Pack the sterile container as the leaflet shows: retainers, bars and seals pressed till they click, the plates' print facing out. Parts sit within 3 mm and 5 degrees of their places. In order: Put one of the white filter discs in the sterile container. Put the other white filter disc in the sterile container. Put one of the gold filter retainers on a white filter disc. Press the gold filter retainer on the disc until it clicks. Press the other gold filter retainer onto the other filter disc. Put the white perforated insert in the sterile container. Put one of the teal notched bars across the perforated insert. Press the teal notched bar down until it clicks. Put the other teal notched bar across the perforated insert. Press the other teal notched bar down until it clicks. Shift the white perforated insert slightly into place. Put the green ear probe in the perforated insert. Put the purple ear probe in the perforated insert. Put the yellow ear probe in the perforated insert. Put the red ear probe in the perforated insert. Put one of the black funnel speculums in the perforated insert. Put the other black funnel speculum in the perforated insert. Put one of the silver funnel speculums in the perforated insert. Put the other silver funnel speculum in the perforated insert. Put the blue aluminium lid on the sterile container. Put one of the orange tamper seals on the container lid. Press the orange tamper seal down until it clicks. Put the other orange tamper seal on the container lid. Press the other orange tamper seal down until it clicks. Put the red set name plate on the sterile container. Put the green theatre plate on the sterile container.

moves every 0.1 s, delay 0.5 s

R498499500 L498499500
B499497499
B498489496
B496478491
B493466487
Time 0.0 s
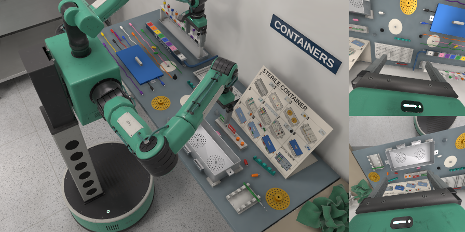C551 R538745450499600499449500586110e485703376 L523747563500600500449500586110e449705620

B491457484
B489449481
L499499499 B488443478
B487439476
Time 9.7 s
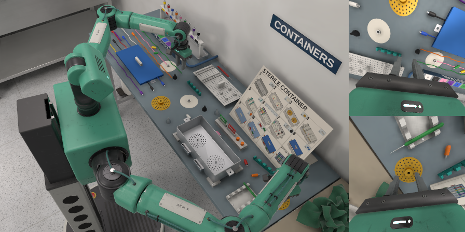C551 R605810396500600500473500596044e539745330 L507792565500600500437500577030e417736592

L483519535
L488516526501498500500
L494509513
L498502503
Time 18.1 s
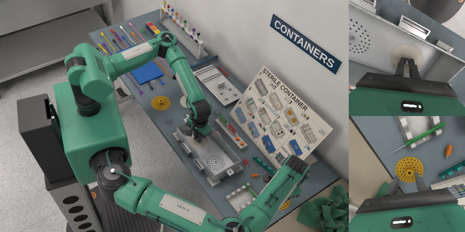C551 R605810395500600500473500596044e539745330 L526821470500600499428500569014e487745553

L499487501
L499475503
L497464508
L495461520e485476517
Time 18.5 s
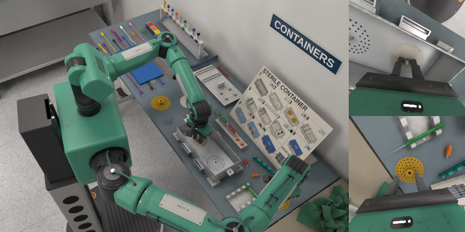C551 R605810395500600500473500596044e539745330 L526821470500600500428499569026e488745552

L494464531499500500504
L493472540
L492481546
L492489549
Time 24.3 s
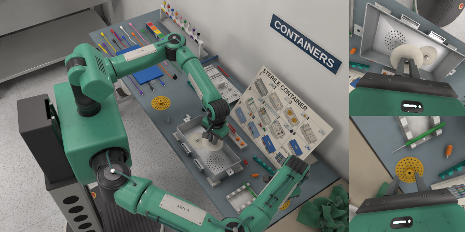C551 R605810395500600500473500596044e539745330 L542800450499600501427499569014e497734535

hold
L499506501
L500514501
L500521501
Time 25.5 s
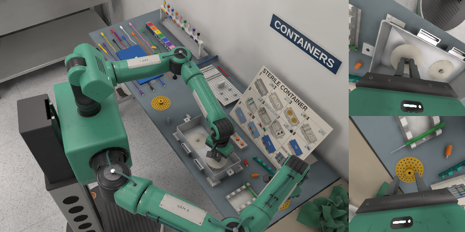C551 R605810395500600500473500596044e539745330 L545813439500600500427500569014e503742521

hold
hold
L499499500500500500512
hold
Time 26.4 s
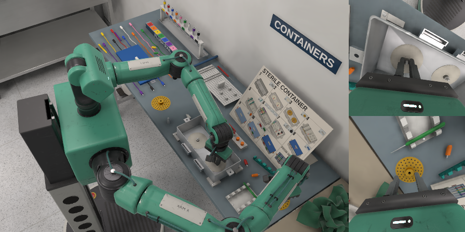C551 R605810395500600500473500596044e539745330 L545821439500600500427500569017e503746521

L494465506
L489458514500500500518
L480460526
L473468536
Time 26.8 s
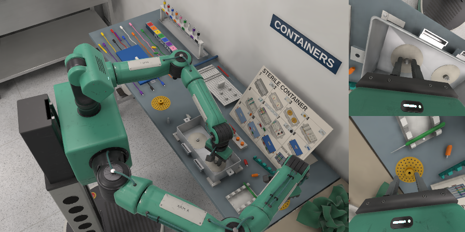C551 R605810395500600500473500596044e539745330 L545821439500600500427500569026e503746521

L469478543
L467487545
L466493546500500500500e470495547
L465497546e467494545
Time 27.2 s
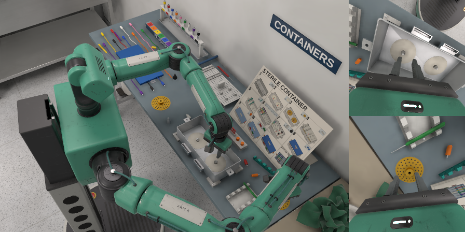C551 R605810395500600500473500596044e539745330 L542806444500600500427500569041e502739525

L465499547
L465500547
L465500547
L465500547
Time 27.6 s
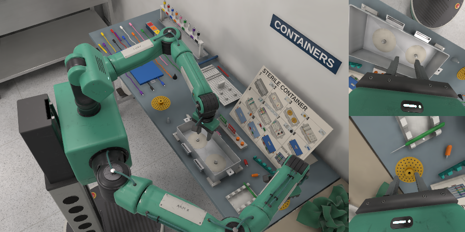C551 R605810395500600500473500596044e539745330 L529798462500600500427500569044e493732544

L466500547
L466500547e448502532
L465501546e444502530
L466502546e440506528
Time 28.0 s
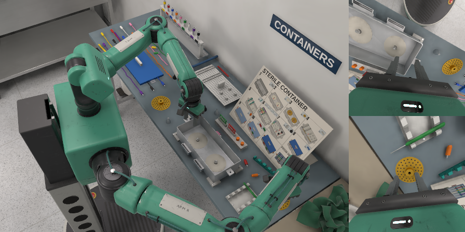C551 R605810395500600500473500596044e539745330 L515797482501600500427501569044e477731563

L466505546e438507523
L466510545
L468515543
L474521535
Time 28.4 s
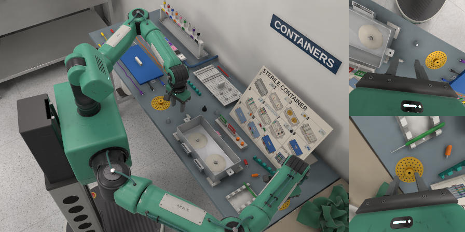C551 R605810395500600500473500596044e539745330 L501797502500600500427500569044e456732579

L483527523
L491523511
L497511504
hold
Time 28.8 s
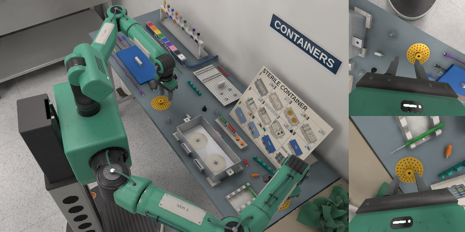C551 R605810395500600500473500596044e539745330 L487801521500600500427501569044e428735590

hold
L499499499
hold
hold
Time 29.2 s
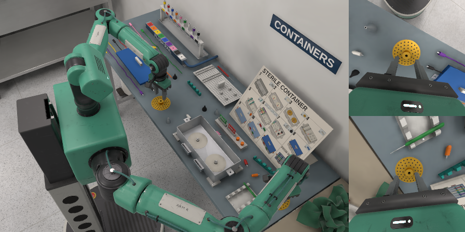C551 R605810395500600500473500596044e539745330 L481810530500600500427500569044e413741592

L500500499
hold
L499499499
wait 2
L500506499
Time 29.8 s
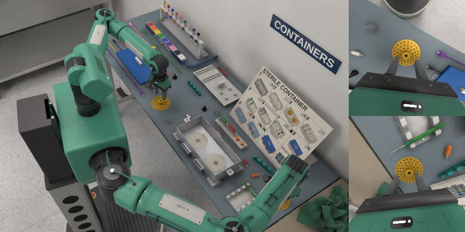C551 R605810395500600500473500596044e539745330 L481810530500600500427500569044e413741592

L500512498
L500516498
L499516499
L499515500
L499513500e504502500
L499509500e504499500
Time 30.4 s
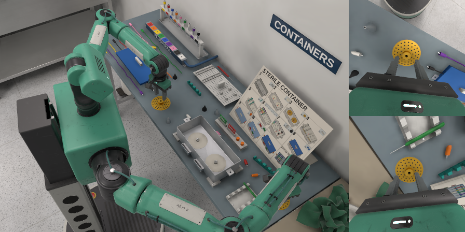C551 R605810395500600500473500596044e539745330 L481811530500600500427500569044e413741592

L499505500
hold
L499500499
L499499499500500500460
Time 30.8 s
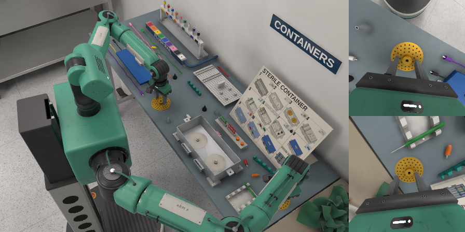C551 R605810395500600500473500596044e539745330 L481818530500600500427500569044e415744592

L499499499500500500460
L499499500500500500464
hold
L499498500
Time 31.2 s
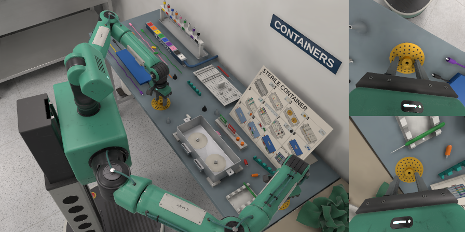C551 R605810395500600500473500596044e539745330 L481821530500600500427500569044e415744592

L499495499
L499489499
L502476496
L506464492
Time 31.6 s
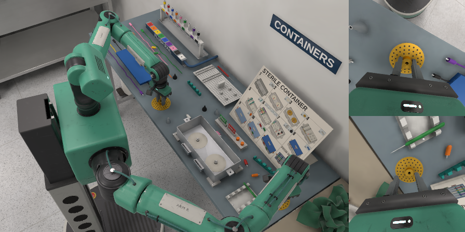C551 R605810395500600500473500596044e539745330 L481821530500600500427500569025e416744592

L513461481
L521466471
L528475464e556485489
L531483460e560485484
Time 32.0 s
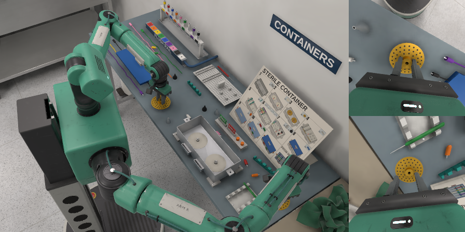C551 R605810395500600500473500596044e539745330 L481818530500600500427500569025e415743592

L531489458
L531494457
L532496457
L532499458
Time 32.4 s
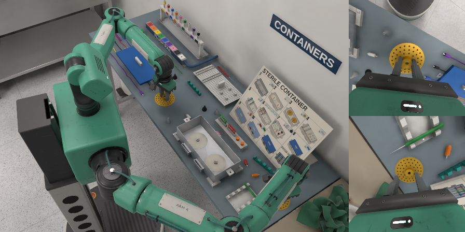C551 R605810395500600500473500596044e539745330 L488803520500600500427500569025e425738591

L532499458e549497468
L531499458
L531499458499501499500
L530501459
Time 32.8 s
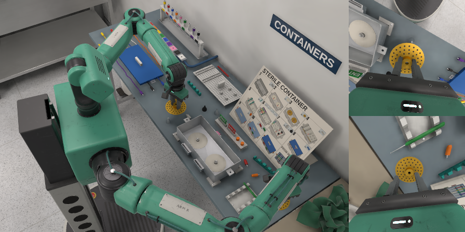C551 R605810395500600500473500596044e539745330 L502799502499600500427499569025e450734582

L526503466
L519506475
L509505488
hold
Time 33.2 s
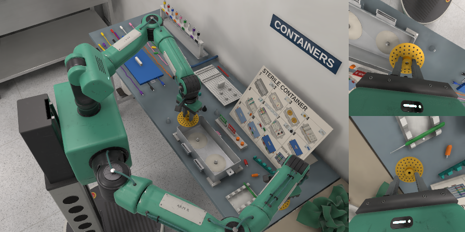C551 R605810395500600500473500596044e539745330 L516799484499600500427499569025e472732568

hold
hold
L499499500
hold
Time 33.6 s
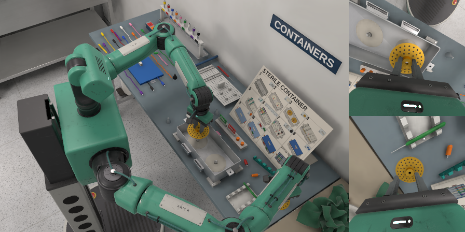C551 R605810395500600500473500596044e539745330 L526802470500600500428500569025e485734555

L499503500
L498509501
L498516501
L498521500
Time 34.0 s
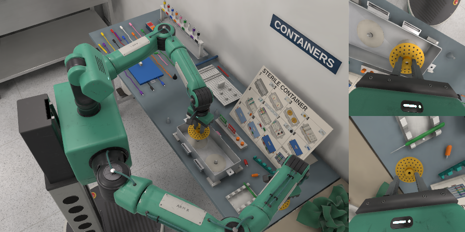C551 R605810395500600500473500596044e539745330 L526802470500600499428500569025e486735554

L499523500
L499523500e502510498
L498520500
L498516500
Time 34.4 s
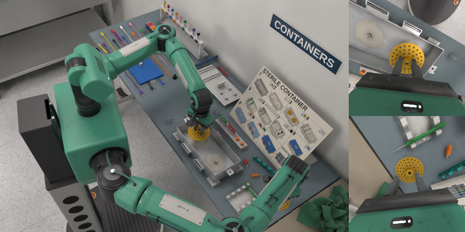C551 R605810395500600500473500596044e539745330 L526805470500600500428500569025e486736554

L499511500
L499507501
L499503501
hold
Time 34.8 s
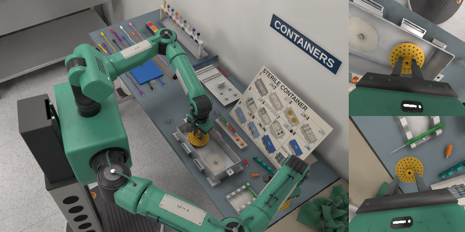C551 R605811395500600500473500596044e539745330 L526815470500600500428500569025e487741553

hold
L499499500
hold
L499499500500500500513
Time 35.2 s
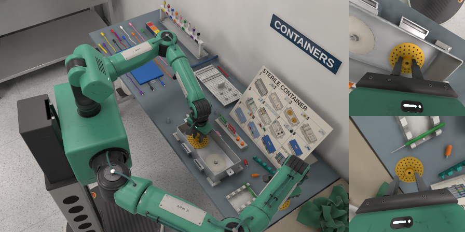C551 R605810395500600500473500596044e539746330 L526819470500600500428500569025e487743553

hold
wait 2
L499501501
L499505501
L499508500
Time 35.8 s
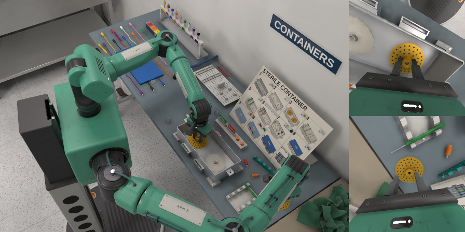C551 R605810395500600500473500596044e539746330 L526820470500600500428500569027e487744553

L499510500
L498514500
L498517501
L499518500
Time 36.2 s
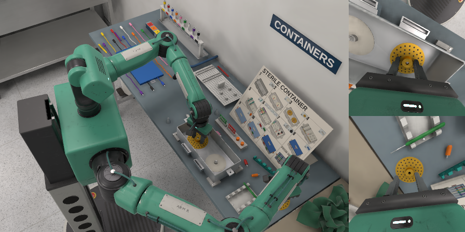C551 R605810395500600500473500596044e539746330 L526820470500600500428500569038e487744552

hold
hold
hold
L498511500
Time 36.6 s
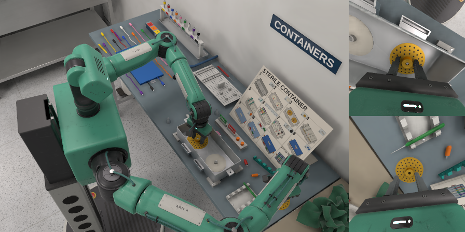C551 R605810395500600500473500596044e539746330 L526821470500600500428500569038e488745552

R501500501 L498503500
R502505505 L498493500
R501510508500499500500 L499480501
R499514506 L499463503
R498515502 L501454509500500499494
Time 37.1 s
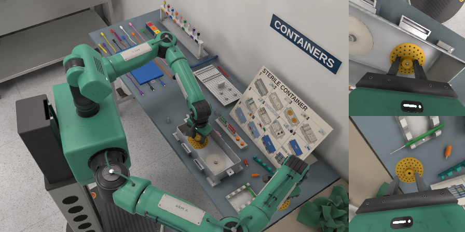C551 R605810395500600500473500596044e539746331 L526821470500600500428500569038e488745552

R499515500 L506458522500502500500
R499513500 L512468535500504500500
R499509501 L517482545500504500500
R499505501 L519494551500504500500e480496520
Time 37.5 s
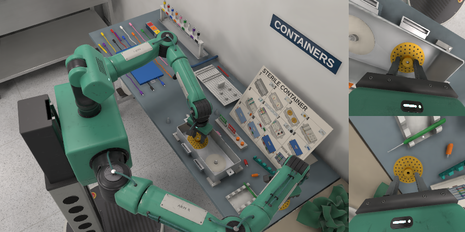C551 R606813396500600500473500596044e540747332 L527819470500600500428500569038e487743553

L519499552500505500500e481499518
R499499500500500500460 L519499552500505500500
R499498500500500500460 L519499551500505500500
R499499501500500500468 L520499552500505500500
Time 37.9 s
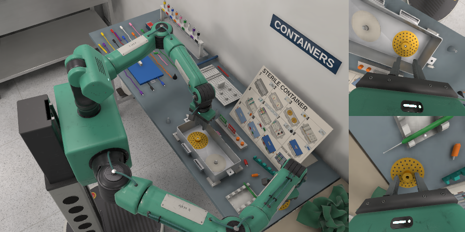C551 R606820397500600500472500596044e540750333 L530801478500600500430500571032e482735558

L520500552500504499500
L519500552501504499500
R498499500 L519500551501505500500
R498498500 L520500551500505500500
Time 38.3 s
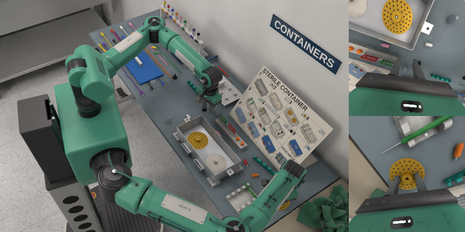C551 R606822397500600500472500596032e540751333 L539799500500600500435500576032e473734567

R499495500 L520501551500504499500
R499488500e502493503 L518502550501504499500e504503498
R496474502 L515504542501504500500e507502495
R492461505 L512505531
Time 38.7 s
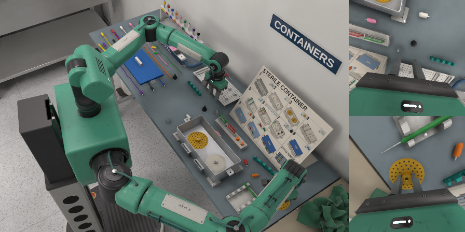C551 R606821397500600500472500596026e541751333 L548799522500600500440500580032e468736571

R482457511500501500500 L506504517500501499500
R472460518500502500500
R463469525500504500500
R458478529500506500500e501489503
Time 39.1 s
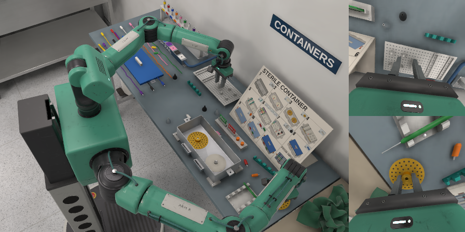C551 R606820397500600500472500596026e540750333 L557800545500600500446500584032e467738572

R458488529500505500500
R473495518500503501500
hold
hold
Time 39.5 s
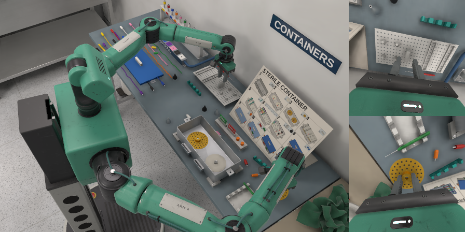C551 R599803402500600500474500596023e540743331 L561802553500600499448500585032e468739571

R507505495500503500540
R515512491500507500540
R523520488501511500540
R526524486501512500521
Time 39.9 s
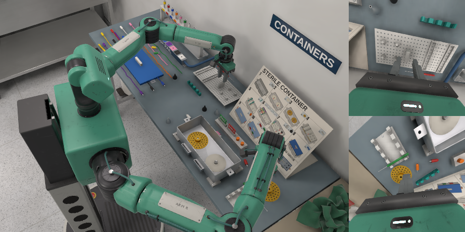C551 R584797412501600499480501598000e540740331 L561802553500600500448500585032e468739571

R521522488500509499500
R514517492500505499500
R506509496
R501503498500501500500
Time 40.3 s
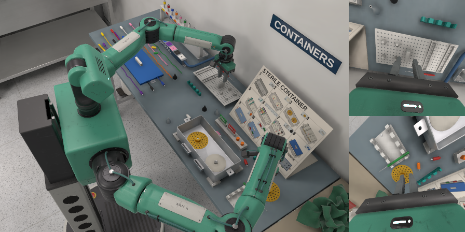C551 R586799412500600499483501599012e540741331 L561802553500600500448500585032e468739571

hold
R499499500
hold
hold
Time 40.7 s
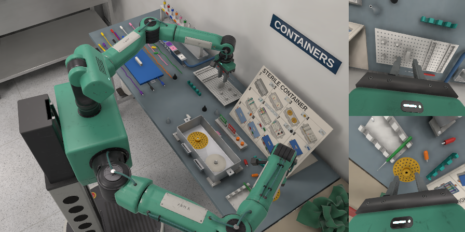C551 R596809406500600500498500600044e540746332 L561802553500600500448500585032e468739571

R499498501
hold
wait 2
R498506500
R499512500
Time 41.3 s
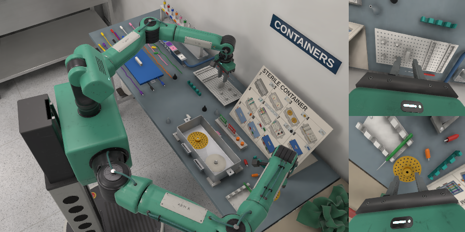C551 R597810406500600500499500600044e540746333 L561802553500600500448500585032e468739571

R499517500
R499517500e502505505
R498516500
R499512500
